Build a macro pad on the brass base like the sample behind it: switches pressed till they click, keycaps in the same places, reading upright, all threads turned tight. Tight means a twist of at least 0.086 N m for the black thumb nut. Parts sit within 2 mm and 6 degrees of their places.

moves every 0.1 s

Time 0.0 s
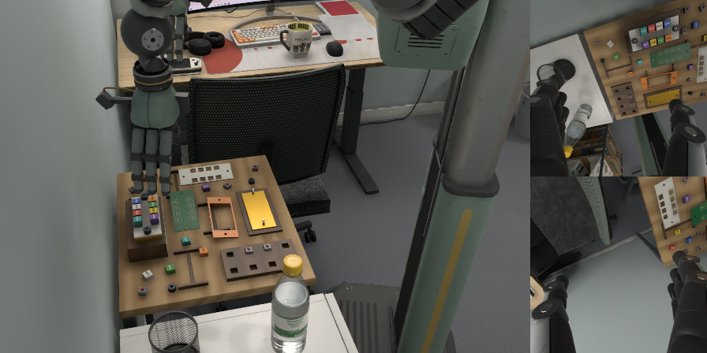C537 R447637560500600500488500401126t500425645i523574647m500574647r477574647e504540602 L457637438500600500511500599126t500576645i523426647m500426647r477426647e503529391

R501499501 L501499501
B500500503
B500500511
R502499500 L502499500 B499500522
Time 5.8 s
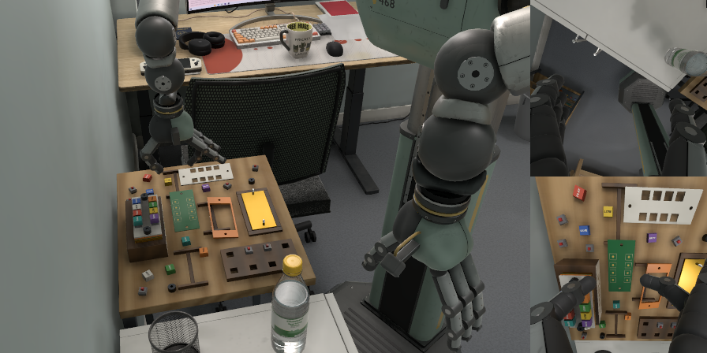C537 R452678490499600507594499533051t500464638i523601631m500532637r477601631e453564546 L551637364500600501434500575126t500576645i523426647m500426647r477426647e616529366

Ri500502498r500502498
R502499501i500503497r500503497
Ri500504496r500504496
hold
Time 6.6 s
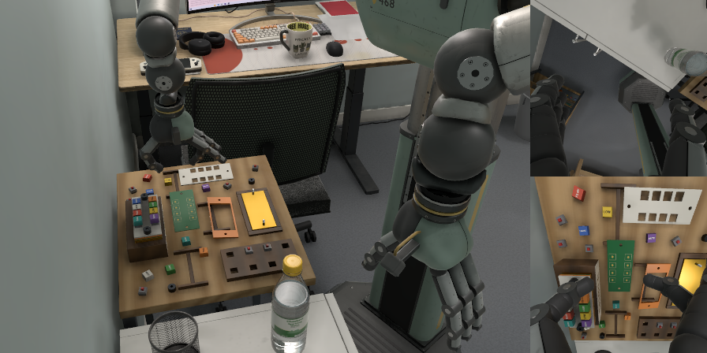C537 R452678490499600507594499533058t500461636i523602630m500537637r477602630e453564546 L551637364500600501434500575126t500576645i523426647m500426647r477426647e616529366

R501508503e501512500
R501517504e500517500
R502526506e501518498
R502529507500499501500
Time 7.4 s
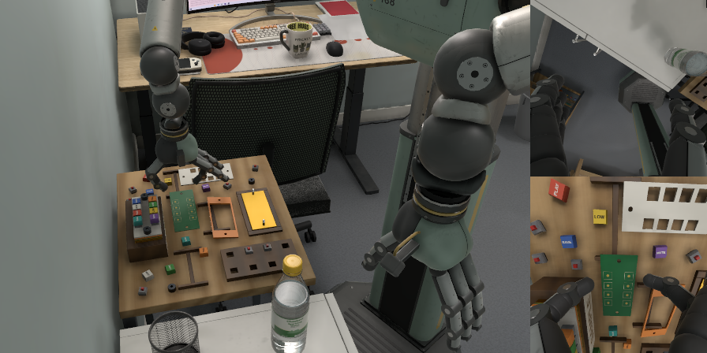C537 R453694493498600507594499534058t500461636i523603629m500537637r477603629e453574545 L551637364500600501434500575126t500576645i523426647m500426647r477426647e616528366

hold
R501507500499500500500
R501516500
R501519501
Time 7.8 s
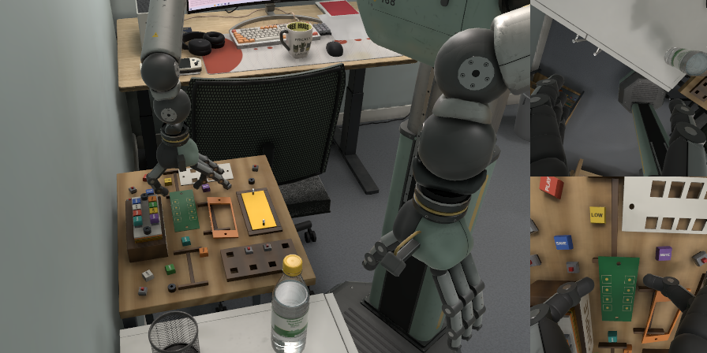C537 R453698493499600506594499534058t500461636i523603629m500537637r477603629e453576545 L551637364500600501434500575126t500576645i523426647m500426647r477426647e616528366

R501517501
R501512501
R501507500
hold
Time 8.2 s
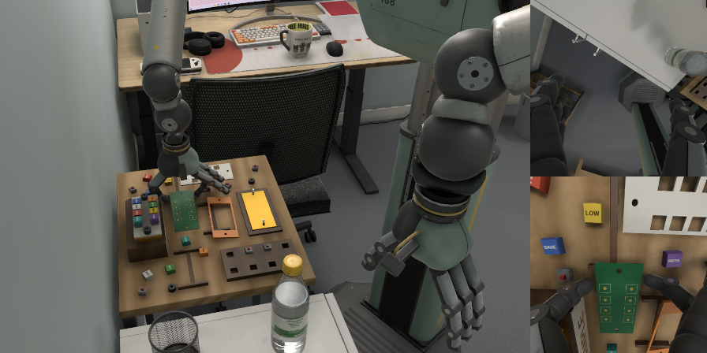C537 R453703493499600506594499534058t500461636i523603629m500537637r477603629e454579543 L551637364500600501434500575126t500576645i523426647m500426647r477426647e616528366

hold
R501499501
hold
Rt500502498m500498498
Rt500505494m500495494
Rt500505494m500495494
Rm500495496
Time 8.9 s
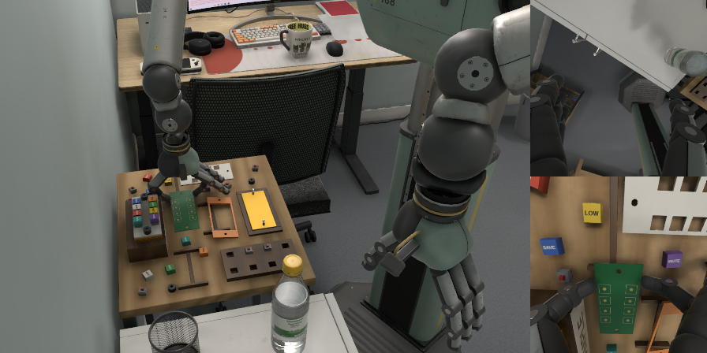C537 R453703493499600506594499534050t500465631i523603629m500533632r477603629e454579543 L551637364500600501434500575126t500576645i523426647m500426647r477426647e616528366

Rm500496499
Rt500501499m500496500
Rt500499504i500499501m500497499r500499501
Rt500501504i500495504m500494497r500495504
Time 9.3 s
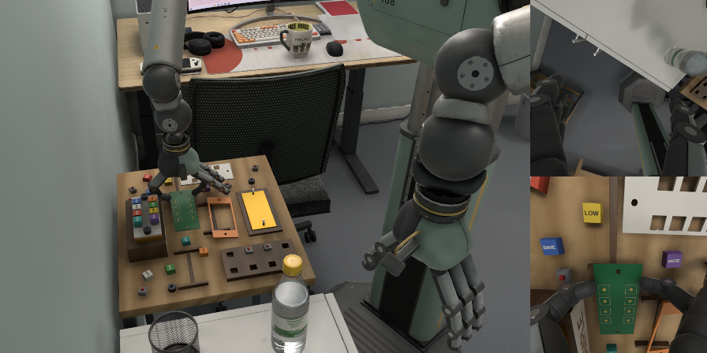C537 R453703493499600506594499534049t500465630i523603629m500531631r477603629e454579543 L551637364500600501434500575126t500576645i523426647m500426647r477426647e616528366

Rt500502503i500494505r500494505
Rt500504499i500494505m500493498r500494505
Ri500494505r500494505
Ri500494505r500494505
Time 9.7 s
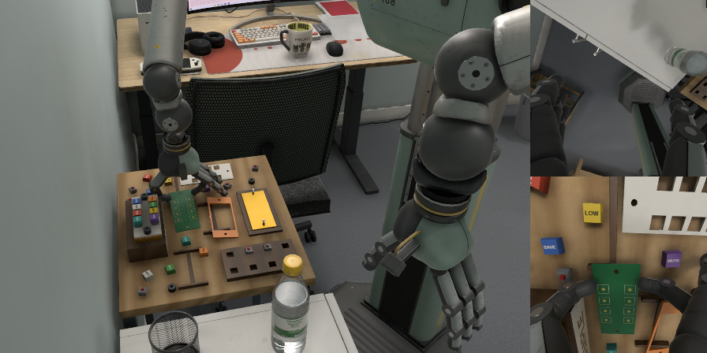C537 R453703493498600506594500534047t500465632i523596634m500530630r477596634e454579543 L551637364500600501434500575126t500576645i523426647m500426647r477426647e616528366

Ri500493505r500493505
Ri500493504r500493504
hold
Ri500495503r500495503
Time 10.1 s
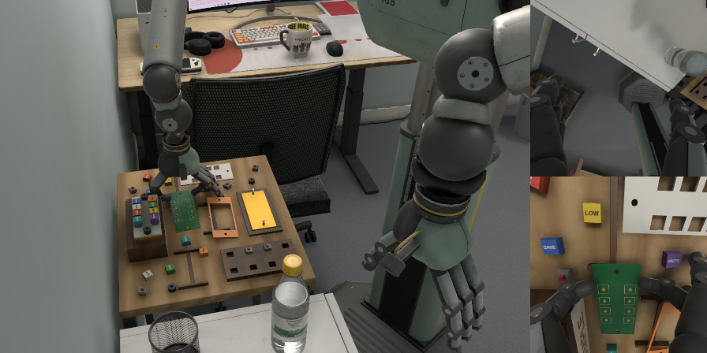C537 R453703493498600506594499534048t500465631i523587640m500530631r477588640e454579543 L551637364500600501434500575126t500576645i523426647m500426647r477426647e616528366

Ri500495503r500494503
hold
R501495501
R501490501
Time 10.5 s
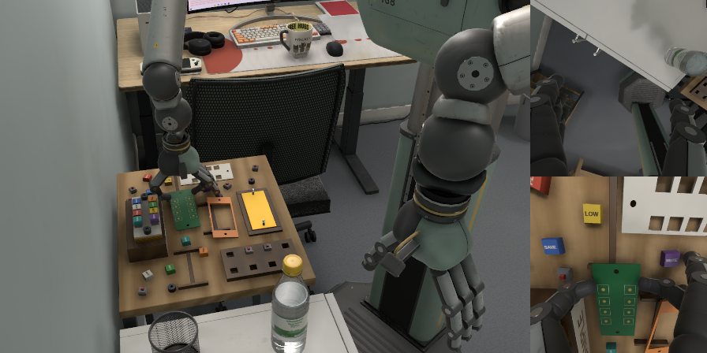C537 R453702493499600506594499534047t500465631i523583643m500530631r477583642e453579543 L551637364500600501434500575126t500576645i523426647m500426647r477426647e616528366

R500487500
R501487500
R501491500
hold
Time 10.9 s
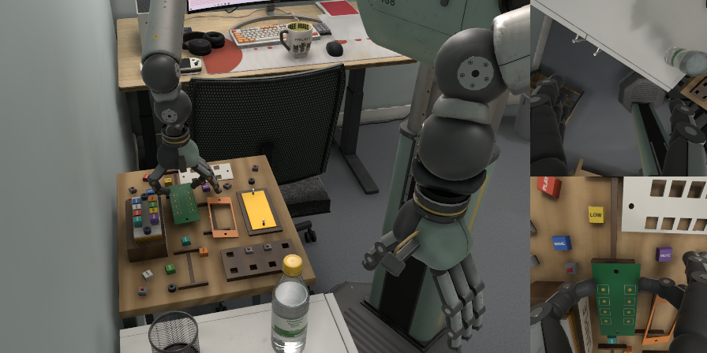C537 R453698493498600506594499534047t500465631i523583643m500530631r477582643e453577545 L551637364500600501434500575126t500576645i523426647m500426647r477426647e616528366

hold
hold
R501496501
R501492501
R501488501
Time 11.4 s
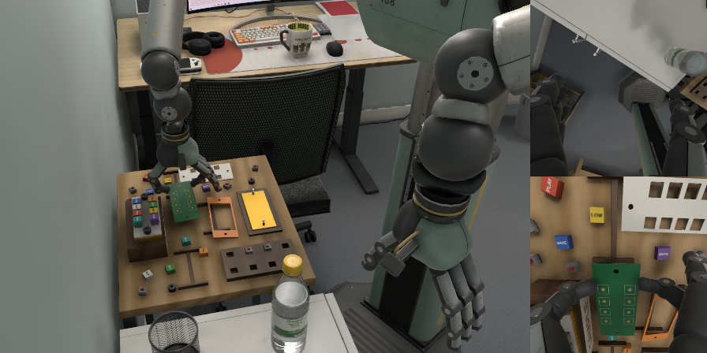C537 R453696493499600506594499534047t500465631i523583643m500530631r477582643e453576545 L551637364500600501434500575126t500576645i523426647m500426647r477426647e616528366

R503487500
R516491500
R532496500499500500500e500500499
R544501500498501500500e500503498
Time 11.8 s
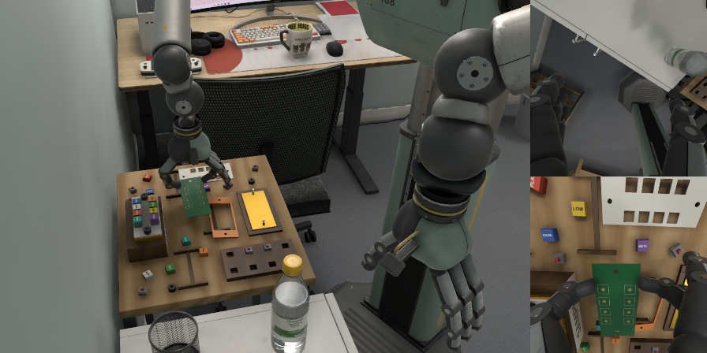C537 R462693493498600505594500534047t500465631i523583643m500530631r477582643e453574547 L551637364500600501434500575126t500576645i523426647m500426647r477426647e616528366

R549503500498502501500
R552505500498502501500
R550505500
R543504500499501500500
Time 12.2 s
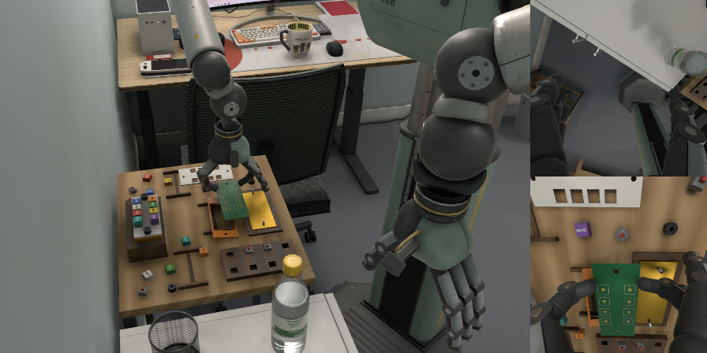C537 R484695493497600503595502531047t500465631i523583643m500530631r477582643e454579544 L551637364500600501434500575126t500576645i523426647m500426647r477426647e616528366

R533502500498501500500
R518501500
hold
hold
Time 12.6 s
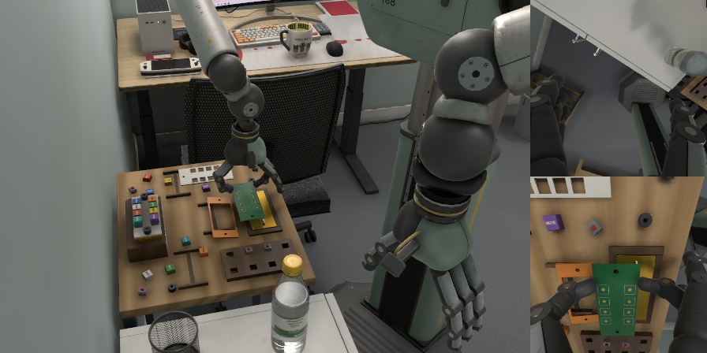C537 R490696493497600501595502531047t500465631i523583643m500530631r477582643e454582541 L551637364500600501434500575126t500576645i523426647m500426647r477426647e616528366

hold
hold
R511501503
R520503504501501501500
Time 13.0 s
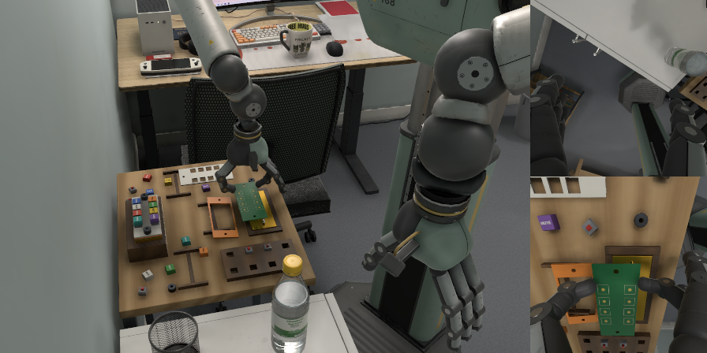C537 R493696493497600501595502530047t500465631i523583643m500530631r477582643e454582541 L551637364500600501434500575126t500576645i523426647m500426647r477426647e616528366

R518505504
R510506503
hold
R502501501
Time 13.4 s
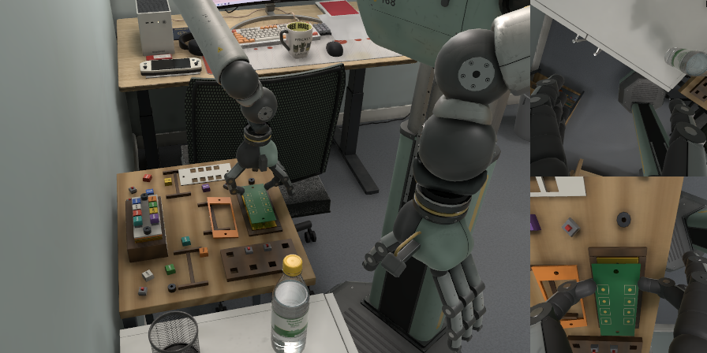C537 R496698494497600502595503530047t500465631i523583643m500530631r477582643e455586538 L551637364500600501434500575126t500576645i523426647m500426647r477426647e616528366

Re499497496
hold
R500499501
R500500500
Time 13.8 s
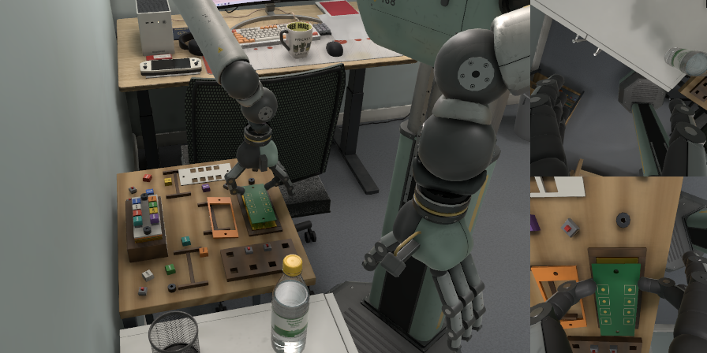C537 R497698494497600502595503530047t500465631i523583643m500530631r477582643e454585537 L551637364500600501434500575126t500576645i523426647m500426647r477426647e616528366

R500505500
R501511500
R501511501
R500508501
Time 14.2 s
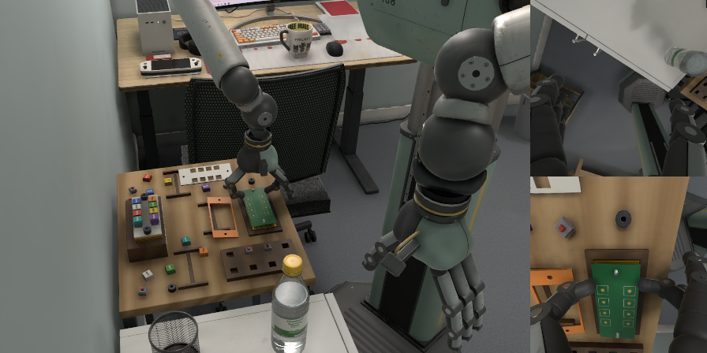C537 R497701494497600502595503530047t500464631i523583643m500529629r477582643e455587536 L551637364500600501434500575126t500576645i523426647m500426647r477426647e616528366

R500506501
hold
hold
R500503501
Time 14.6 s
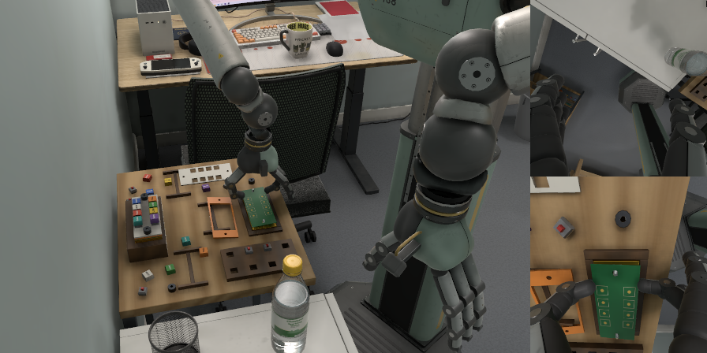C537 R497701494497600502595503530048t500464631i523583643m500529628r477582643e455587537 L551637364500600501434500575126t500576645i523426647m500426647r477426647e616528366

R500501502
R500501502500499500500
R500502502
R501502502500500500500
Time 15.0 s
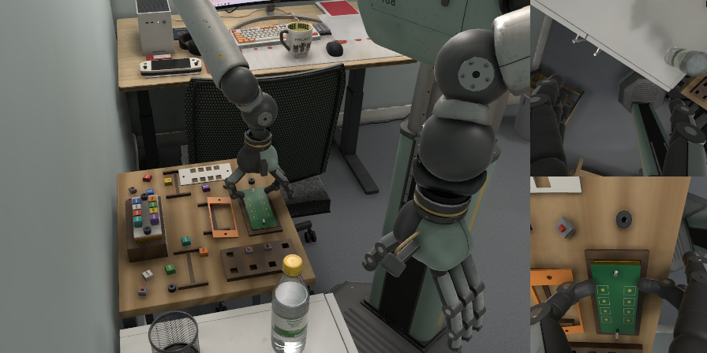C537 R497701494497600502595503530047t500464631i523583643m500529629r477582643e455587537 L551637364500600501434500575126t500576645i523426647m500426647r477426647e616528366

R501503502500501500500
R501506501
R500508501
R500508502
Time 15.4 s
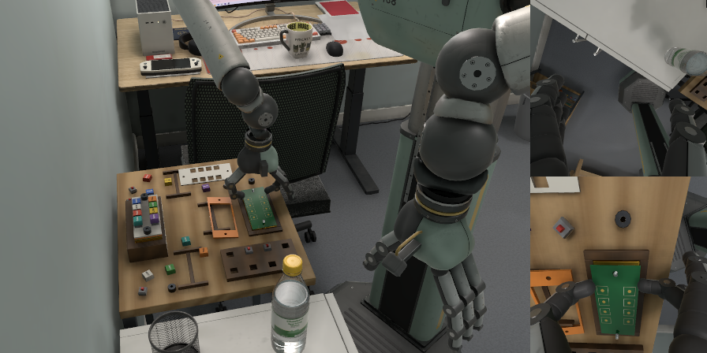C537 R497702494496600502595503530048t500464630i523583643m500529628r477582643e455587537 L551637364500600501434500575126t500576645i523426647m500426647r477426647e616528366

hold
hold
R500504502
R500501502
R500498501
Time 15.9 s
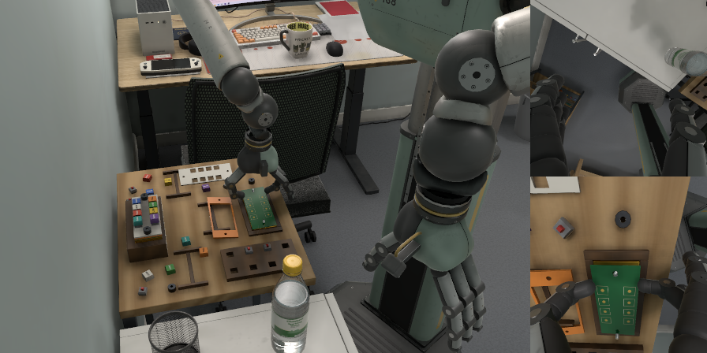C537 R497701494496600502595503530047t500464631i523583643m500529629r477582643e455587537 L551637364500600501434500575126t500576645i523426647m500426647r477426647e616528366

R500496501
R500496502
hold
R501499501
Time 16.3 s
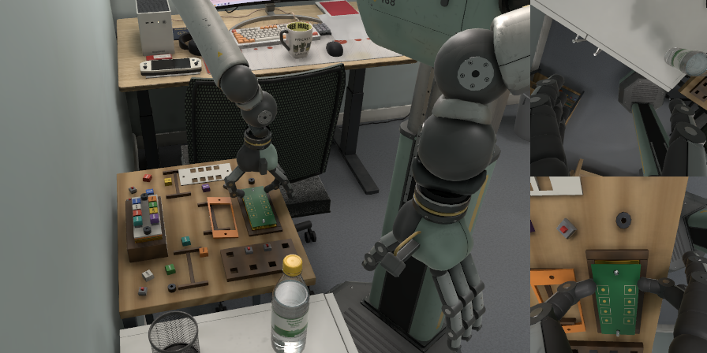C537 R496700494497600502595503530047t500464631i523583643m500529630r477582643e455587537 L551637364500600501434500575126t500576645i523426647m500426647r477426647e616528366

hold
hold
R501503500498500500500
R501506500496500501500
R501506501
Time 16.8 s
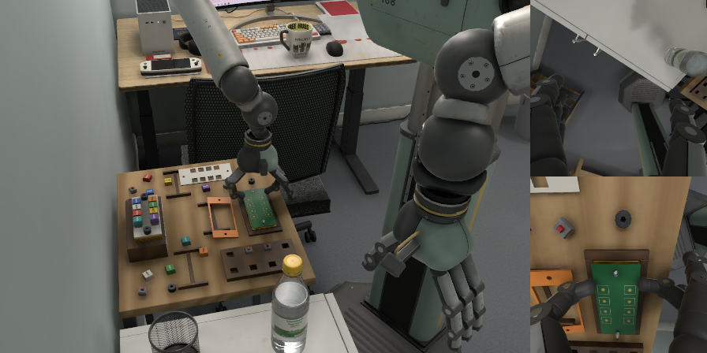C537 R497702494496600499595504529047t500464631i523583643m500529630r477582643e455587539 L551637364500600501434500575126t500576645i523426647m500426647r477426647e616528366

R501504501
R501502500499500500500
hold
hold
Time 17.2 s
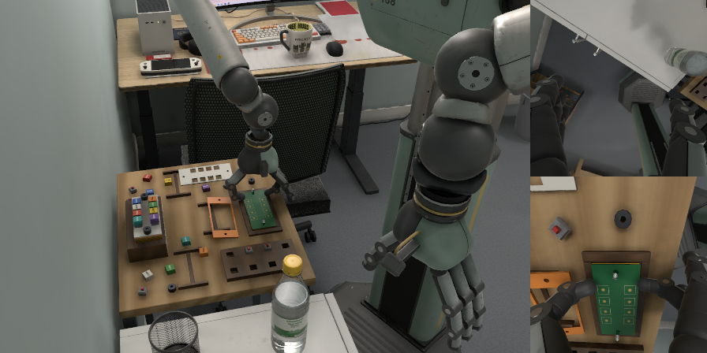C537 R497703494496600498595505529047t500464631i523583643m500529630r477582643e455588540 L551637364500600501434500575126t500576645i523426647m500426647r477426647e616528366

hold
Ri500501499m500495499r500502499
Rt500501502i500509495m500500503r500509495
Rt500498504i500515490m500506506r500514492
Rt500498503i500518487m500508506r500516489
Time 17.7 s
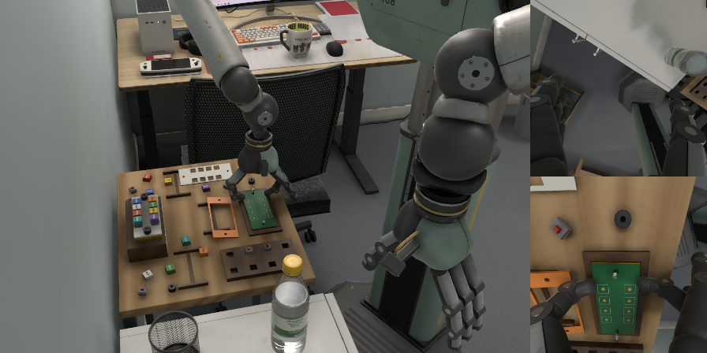C537 R497702494496600498595505529047t500464633i523593637m500529632r477592637e455588540 L551637364500600501434500575126t500576645i523426647m500426647r477426647e616528366

Ri500511491m500510506r500512491
R500502501i500507494m500511506r500508493
Rm500513507
Rm500514507r500502498
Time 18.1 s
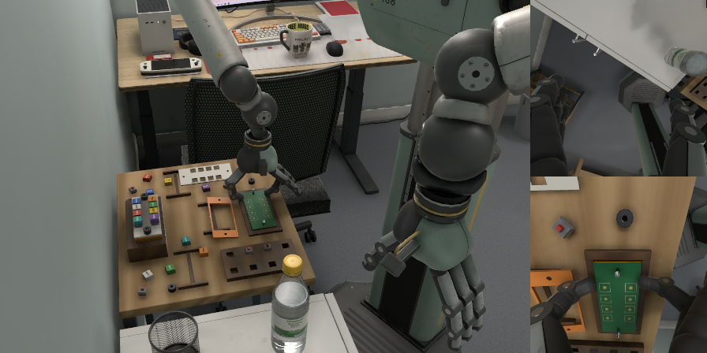C537 R496702494496600498595504530050t500463635i523602629m500531634r477602629e455587540 L551637364500600501434500575126t500576645i523426647m500426647r477426647e616528366

Rm500515507
Rm500516506
Rm500518506
Rm500519506
R502504502m500520506
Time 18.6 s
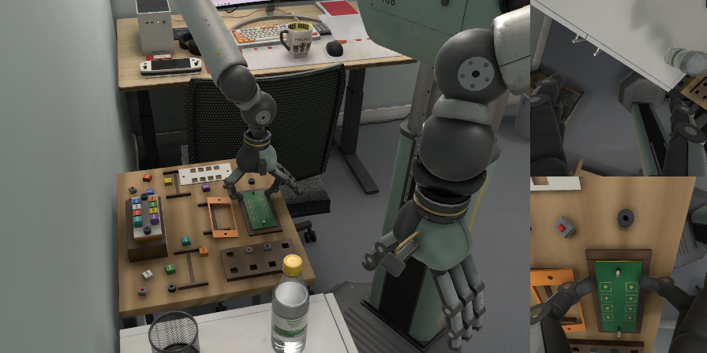C537 R496702493497600498595504530051t500462635i523602629m500531635r477602629e455587540 L551637364500600501434500575126t500576645i523426647m500426647r477426647e616528366

R503503502m500521506
Rm500517504
R502502502m500517503
R502502502t500499501
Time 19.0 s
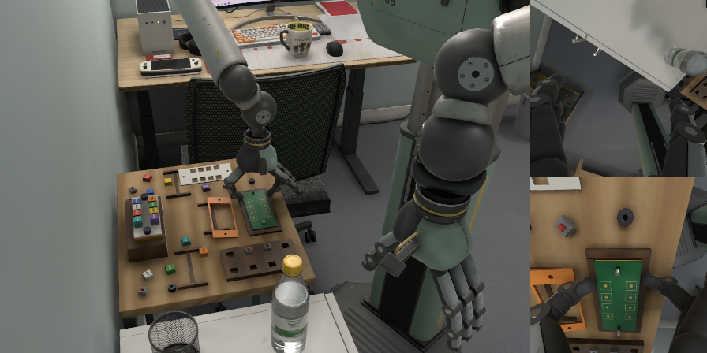C537 R496701493497600498595504530058t500462635i523602629m500538638r477602629e455587540 L551637364500600501434500575126t500576645i523426647m500426647r477426647e616528366

hold
Rm500504500
R501500501500500501500m500490497
Rm500488497
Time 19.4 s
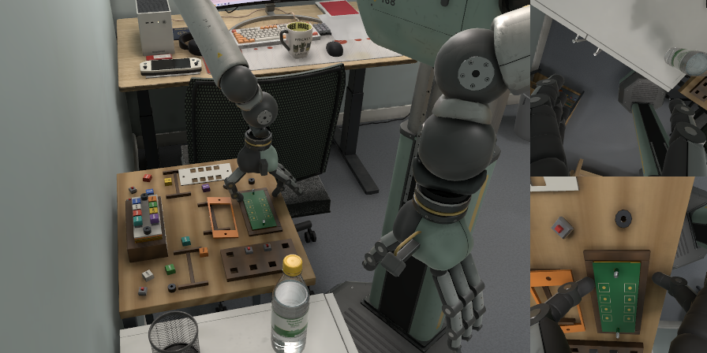C537 R497702494496600498595504529068t500461636i523602629m500547640r477602629e455588540 L551637364500600501434500575126t500576645i523426647m500426647r477426647e616528366

Rm500490498
R500495501t500495506m500500506
R500486501t500494509m500505510
R497482495500501499500t500495508m500505508
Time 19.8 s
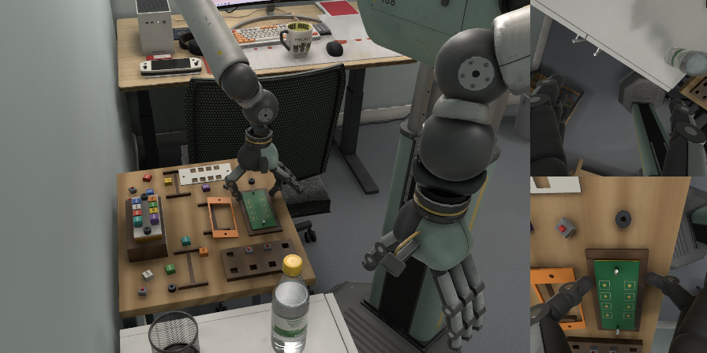C537 R497699494496600498595505529067t500458640i523602629m500543643r477602629e455586540 L551637364500600501434500575126t500576645i523426647m500426647r477426647e616528366

R491484485501503498500
R484487476501506496500e496486485
R479488469502508494500t500500501m500499500
R480490470502508494500t500499500
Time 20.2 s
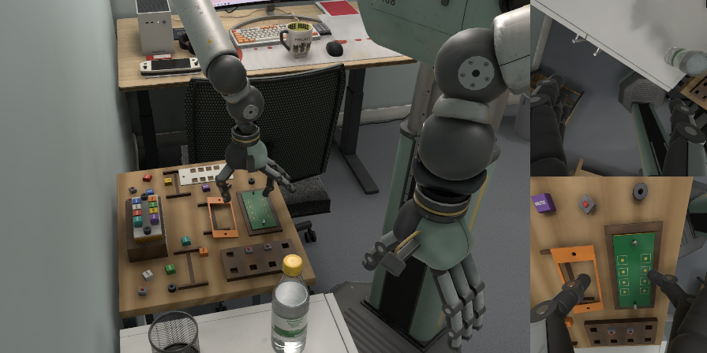C537 R490693484502600500598499522073t500454645i523602629m500545647r477602629e454581535 L551637364500600501434500575126t500576645i523426647m500426647r477426647e616528366

R485492476501506495500t500500499
R491494485500504497500
R496497495
hold
